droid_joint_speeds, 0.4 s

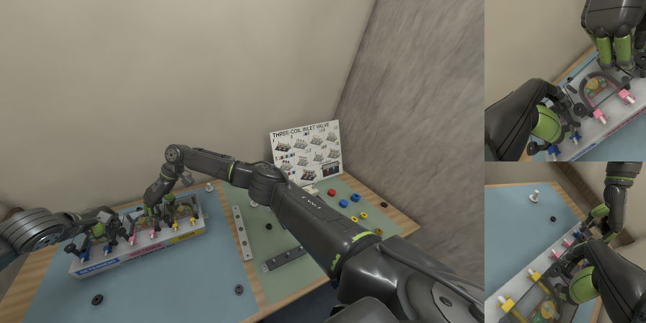R joints 75 1 -73 50 101 -75 -64, 521 95 963, 0 0 -100, -29 96 0, 28, tips 15 26 124, 24 69 126, 6 68 125, -10 41 66, -22 40 60. L joints 69 61 -77 112 51 -63 50, 508 254 964, -1 0 -100, -99 12 1, 27, tips 15 -25 124, 23 -67 125, 6 -67 125, -10 -40 66, -21 -39 60. Torso joints 472. Base. Camera 103 -29 1454, 73 -30 -61, -37 -93 0

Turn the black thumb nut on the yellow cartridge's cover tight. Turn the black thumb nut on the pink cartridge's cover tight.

[-0.09, 0.33, -0.09, 0.83, -0.09, 0.17, 0.49, 0.73, 0.000, 0.000, 0.000, 0.000, 0.000, 0.000, 0.000, 0.000, 0.000, 0.000, 0.000, 0.000, 0.000, 0.000, 0.000, -0.02, -0.18, 0.00, 0.22, -0.19, -0.27, 0.32, 0.73, 0.000, 0.000, 0.000, 0.000, 0.000, 0.000, 0.000, 0.000, 0.000, 0.000, 0.000, 0.000, 0.000, 0.000, 0.000, 0.000, 0.001, 0.001, -0.002]
